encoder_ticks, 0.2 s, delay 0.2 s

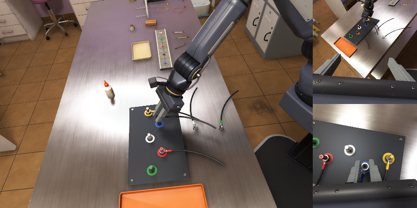R joints 36 32 7 95 133 -14 23, 545 -477 62, 51 -17 -84, -31 -95 0, 19. L joints -28 4 -9 115 38 39 74, 404 6 308, 28 -75 -60, -93 -6 -36, 110. Torso joints 533. Camera 764 -116 654, -33 -54 -78, -77 63 -11
2455,2415,2129,3131,3561,1886,2310,19,1733,2092,1946,3360,2481,2497,2889,110,533

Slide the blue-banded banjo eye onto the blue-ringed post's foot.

2450,2421,2120,3132,3555,1895,2317,0,1733,2092,1946,3360,2481,2497,2889,110,533
